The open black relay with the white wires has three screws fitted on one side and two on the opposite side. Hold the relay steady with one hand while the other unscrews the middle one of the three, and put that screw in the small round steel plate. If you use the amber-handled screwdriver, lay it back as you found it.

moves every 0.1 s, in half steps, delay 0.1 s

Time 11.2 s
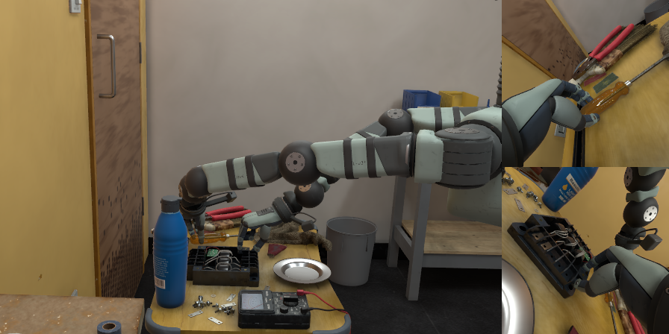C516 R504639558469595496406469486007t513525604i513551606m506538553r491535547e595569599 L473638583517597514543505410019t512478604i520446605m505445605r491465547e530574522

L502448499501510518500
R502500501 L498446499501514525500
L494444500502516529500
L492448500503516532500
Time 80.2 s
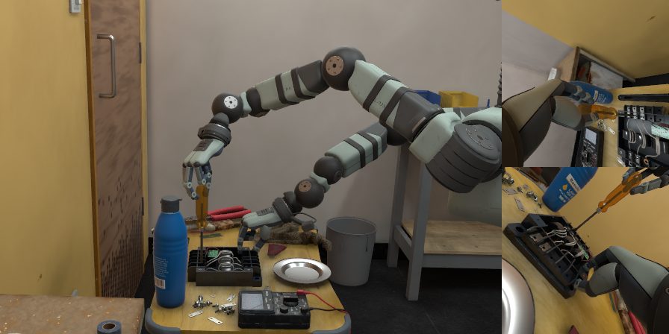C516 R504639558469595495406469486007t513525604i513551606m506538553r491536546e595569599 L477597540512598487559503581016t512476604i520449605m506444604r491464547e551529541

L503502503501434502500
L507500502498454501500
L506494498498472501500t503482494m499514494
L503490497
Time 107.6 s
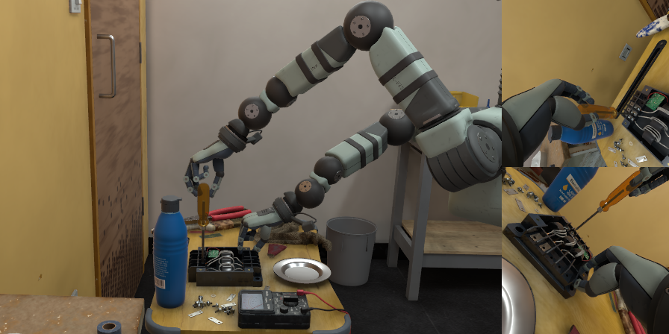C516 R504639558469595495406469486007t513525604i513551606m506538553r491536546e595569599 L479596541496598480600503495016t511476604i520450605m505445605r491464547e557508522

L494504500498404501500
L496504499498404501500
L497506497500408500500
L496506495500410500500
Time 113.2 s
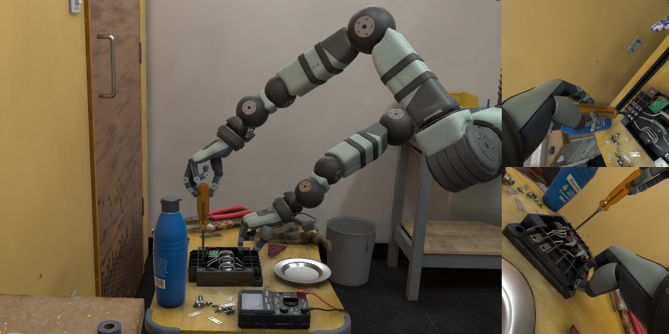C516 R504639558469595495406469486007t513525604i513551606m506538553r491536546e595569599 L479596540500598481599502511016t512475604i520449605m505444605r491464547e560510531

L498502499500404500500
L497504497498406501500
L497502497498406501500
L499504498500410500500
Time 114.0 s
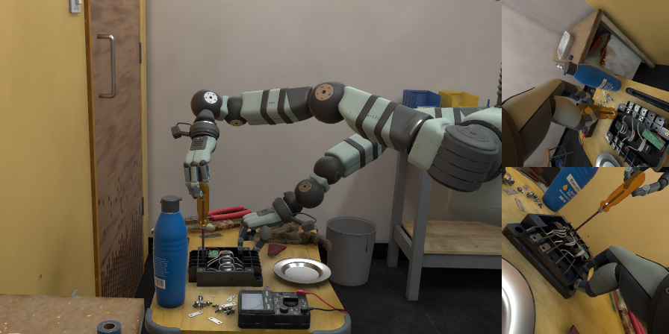C516 R504639558469595495406469486007t513525604i513551606m506538553r491536546e595569599 L477596540518598494521502598016t512475604i520449605m505444605r491464547e545549545

L506490498500490500500
L504484501
L504480499500502500500
L504484501500518500500
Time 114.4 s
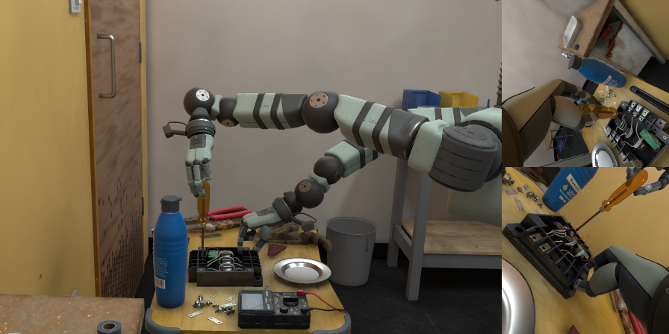C516 R504639558469595495406469486007t513525604i513551606m506538553r491536546e595569599 L478595540519598496509502600016t512475604i520449605m505444605r491464547e542551543

L505486503500538500500
L505492503500562500500
L506496500500582500500
L510496499500598500500e548364466
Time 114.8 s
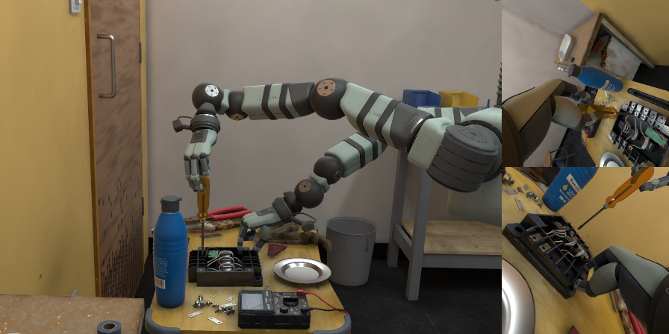C516 R504639558469595495406469486006t513525604i513551606m506538553r491536546e595569599 L477593540518598492534502594016t512475604i520449605m505444605r491464547e548542546

L509496504500606500500
L512500505501610502500
L509500504501616502500
L511500501502618499500
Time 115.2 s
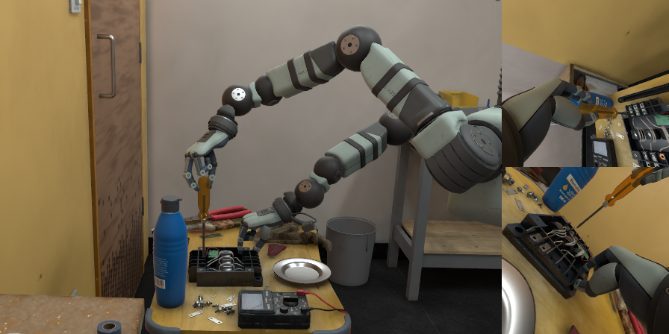C516 R504639558469595495406469486007t513525604i513551606m506538553r491536546e595569599 L479592540507598481588502547016t512475604i520449605m505444605r491464547e558516536

L510500497502618499500
L509500495502618499500
L509500493501618502500
L506500492501618502500
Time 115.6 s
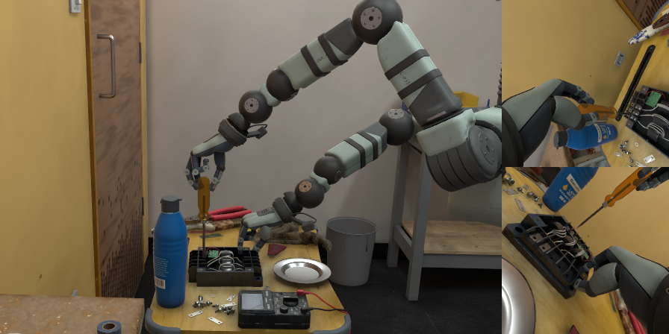C516 R504639558469595495406469486007t513525604i513551606m506538553r491536546e595569599 L480593540491598483593502464016t512475604i520449605m505444605r491464547e560504516

L502500491502618499500
L499500490500616500500
L497500488500608500500
L497502490500588500500
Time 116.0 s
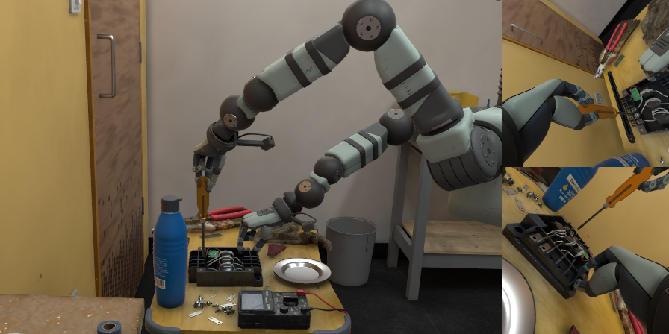C516 R504639557469595495406469486007t513525604i513551606m506538553r491536546e595569599 L481592539480598496535503407016t512475604i520449605m505444605r491464547e551508495

L500504492500570500500
L501506496500542500500
L501506498500518500500
L502504501
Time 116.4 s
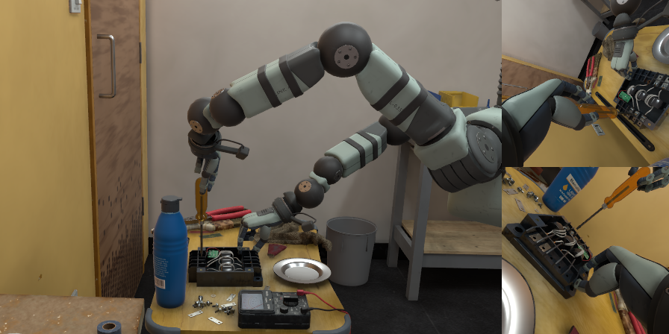C516 R504639557469595495406469486007t513525604i513551606m506538553r491536546e595569599 L480593538481598506485503401016t512475604i520449605m505444605r491464547e542517490

hold
hold
L506502498500494500500
L508506500498490501500
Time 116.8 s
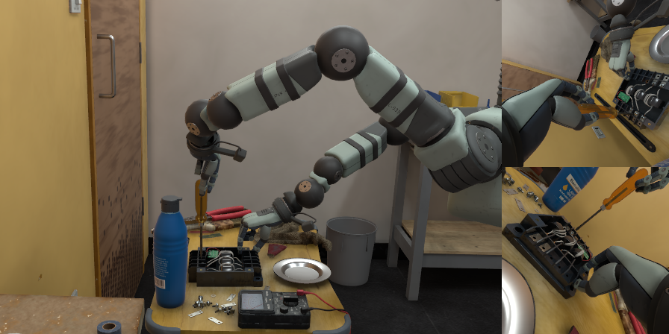C516 R504639557469595495406469486007t513525604i513551606m506538553r491536546e595569599 L480594538481598507483503401016t512475604i520449605m505444605r491464547e541518490

L506508500
L502506501
L500506500
L502504501500496500500
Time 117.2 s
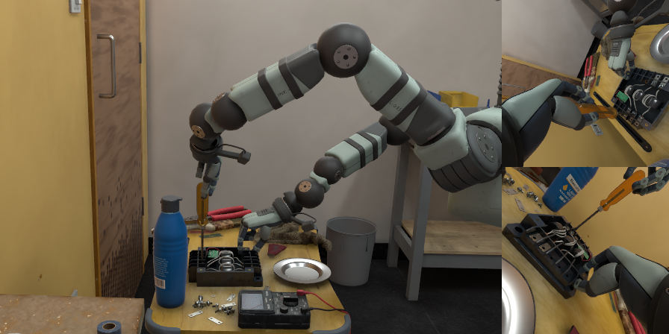C516 R504639557469595495406469486007t513525604i513551606m506538553r491536546e595569599 L481596538480598505488502401016t512475604i520449605m505444605r491464547e542517491

L502502501500486500500
L504502501500472500500
L503502503501452502500
L504502505500434500500
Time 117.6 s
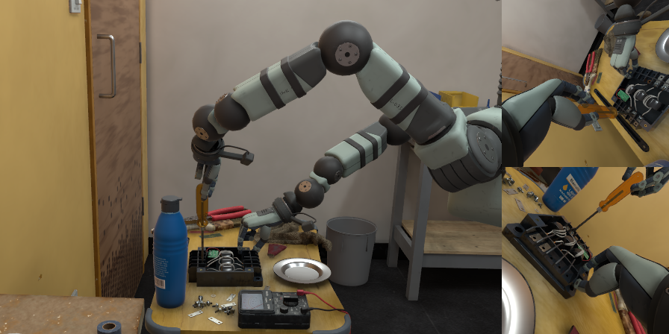C516 R504639557469595495406469486007t513525604i513551606m506538553r491536546e595569599 L480596538480598503498503400016t512475604i520449605m505444605r491464547e543515492

L504502507500420500500
L502502508498410501500
L500500506498406501500
L497500505498406501500
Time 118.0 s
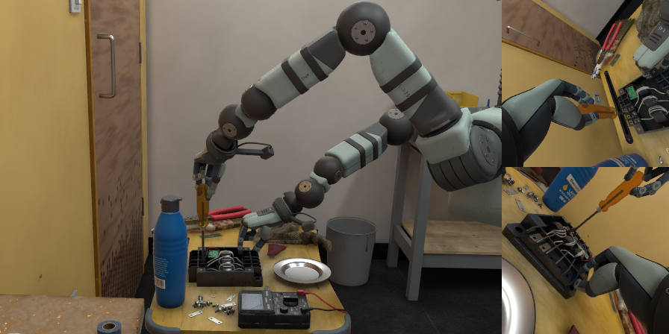C516 R504639557469595495406469486007t513525604i513551606m506538553r491536546e595569599 L481597539481598493549503413016t512475604i520449605m505444605r491464547e551507499

L497502505498406501500
L497500505498408501500t501483495i499505499m500514494
L495500505501408502500
L495500505501408502500
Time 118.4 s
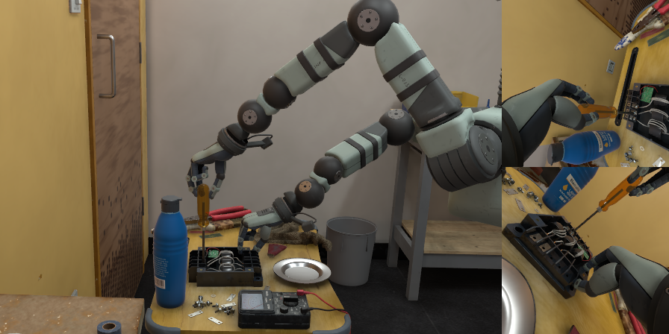C516 R504639558469595495406469486007t513525604i513551606m506538553r491536546e595569599 L480597540490598482593502463016t512475604i520449605m505444605r491464547e558505516

L495500504500408500500
L494500502498406501500
L494500500498406501500
L496500499498406501500
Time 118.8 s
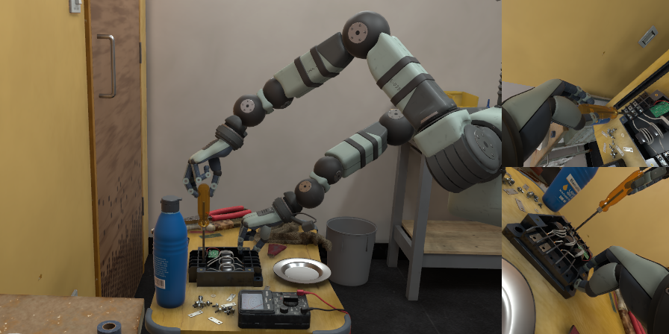C516 R504639558469595495406469486007t513525604i513551606m506538553r491536546e595569599 L479597540503598480596502528016t512476604i520450605m505445605r491464547e558513532

L495500495500408500500
L496500495501408502500
L496500495501412502500
L498500499500418500500
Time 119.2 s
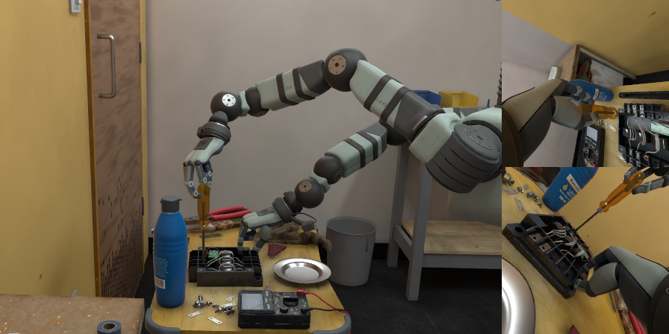C516 R504639558469595495406469486007t513525604i513551606m506538553r491536546e595569599 L478597540515598487558502582016t512476604i520450605m506445605r491464547e551533544

L500500500498436501500
L503498495498456499500
L505492495499476498500
L503488495e490500488
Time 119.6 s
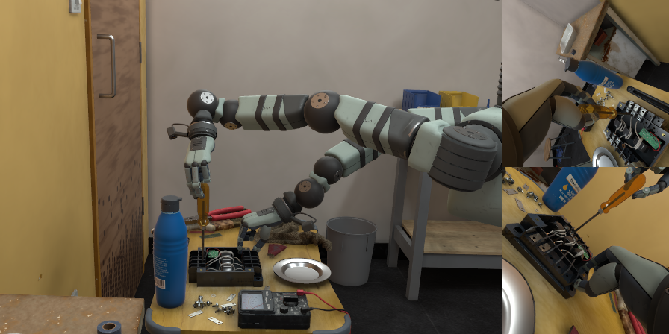C516 R504639558469595495406469486007t513525604i513551606m506538553r491536546e595569599 L477597540519598495514502599016t512476604i520450605m505445605r491464547e543553544

L503482497e501484496
L503478497500504500500e504482499
L504482499500518500500
L504486501500538500500
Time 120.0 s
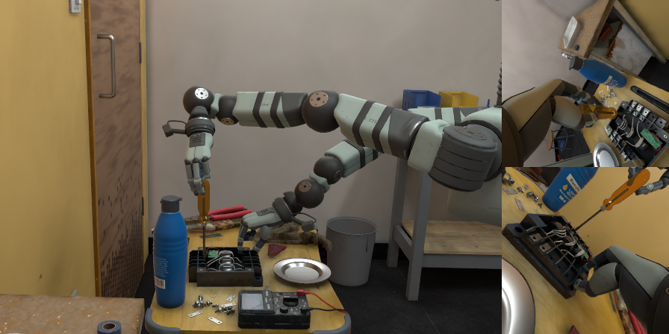C516 R504639558469595495406469486006t513525604i513551606m506538553r491536546e595569599 L477594540520598496510502599016t512476604i520450605m505445605r491464547e543551543

L505492503500564500500
L507494502500586500500
L511496501498600501500
L511496503501608502500e552372448
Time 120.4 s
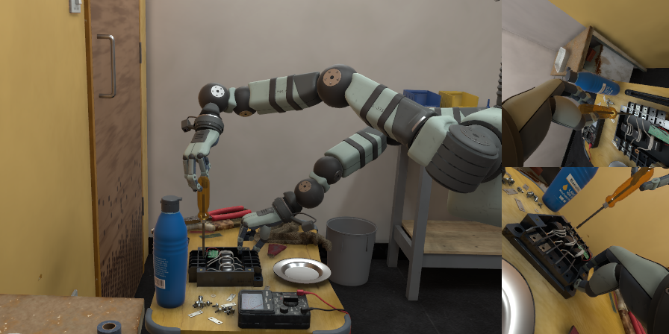C516 R504639558469595495406469486006t513525604i513551606m506538553r491536546e595569599 L478593540517598488550502587016t512476604i520450605m505445605r491464547e551535546

L512498505501614502500
L511500503502616499500
L510500499502618499500
L512500497502618499500
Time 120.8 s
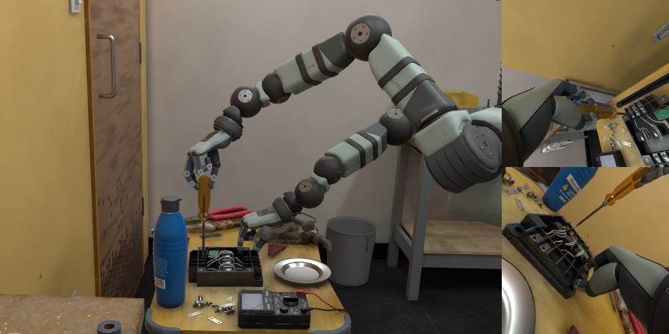C516 R504639558469595495406469486006t513525604i513551606m506538553r491536546e595569599 L479592540503598480597502524016t512476604i520450605m505445605r491464547e561511533

L511500495502618501500
L509500493502620501500
L504500491500618500500
L501498489500618500500
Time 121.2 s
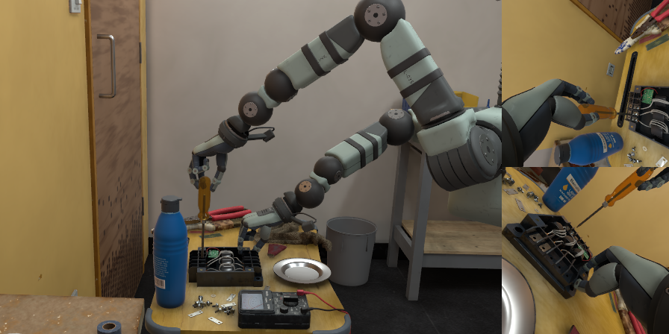C516 R504639558469595495406469486007t513525604i513551606m506538553r491536546e595569599 L481592540487598486582503443016t512476604i520450605m505445605r491464547e560503511

L499500490501614502500
L499502490501606502500
L498502492500588500500
L498504494500566500500
